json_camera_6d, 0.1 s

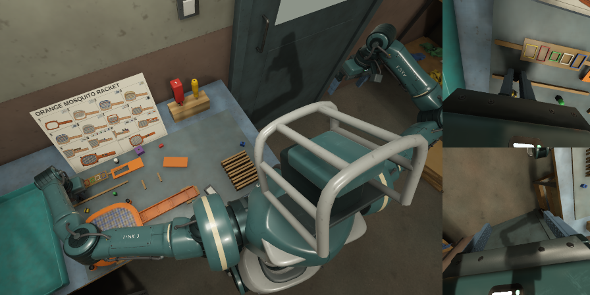R 454 -221 876, -3 45 89, -95 27 -17, 110. L -563 198 956, -4 46 89, 88 -40 25, 14. Base. Camera 989, 3 -46 -89
{"right": {"position": [0.454, -0.221, 0.876], "rotation": [0.319, 0.849, -0.422, -0.947, 0.270, -0.173], "gripper": 0.110}, "left": {"position": [-0.563, 0.198, 0.956], "rotation": [-0.469, -0.795, 0.384, 0.882, -0.401, 0.248], "gripper": 0.014}, "base": [0.000, 0.000, 0.000]}

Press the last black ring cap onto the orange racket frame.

{"right": {"position": [0.455, -0.221, 0.876], "rotation": [0.319, 0.849, -0.422, -0.947, 0.270, -0.173], "gripper": 0.110}, "left": {"position": [-0.561, 0.188, 0.925], "rotation": [-0.438, -0.809, 0.392, 0.898, -0.373, 0.234], "gripper": 0.000}, "base": [0.000, 0.000, 0.000]}
